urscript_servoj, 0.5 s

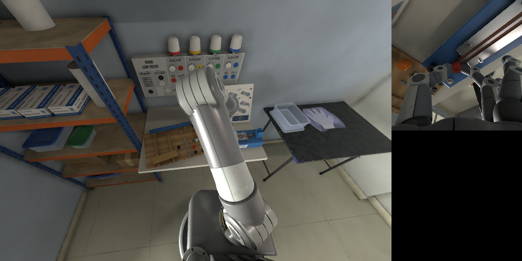R joints -39 42 -48 115 32 52 74, 547 -3 939, 0 0 -100, -57 -82 0, 16, tips 0 -22 175, 30 106 171, 0 18 177, -30 109 170. Torso joints 821. Base. Camera 15 158 1683, 61 1 -79, 2 -100 0
servoj([-0.6810, 0.7291, -0.8453, 2.0046, 0.5544, 0.9029, 1.2976])
rq_move(227)
set_thumb([0.000, -0.022, 0.175])
set_index([0.030, 0.106, 0.171])
set_middle([0.000, 0.018, 0.177])
set_ring([-0.030, 0.109, 0.170])
set_torso([0.821])
set_base([0.000, 0.000, 0.0000])

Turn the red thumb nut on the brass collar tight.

servoj([-0.7182, 0.7597, -0.9000, 2.0027, 0.5932, 0.9405, 1.4741])
rq_move(252)
set_thumb([0.000, 0.004, 0.163])
set_index([0.030, 0.099, 0.175])
set_middle([0.000, -0.019, 0.157])
set_ring([-0.030, 0.103, 0.173])
set_base([0.000, 0.000, -0.0001])
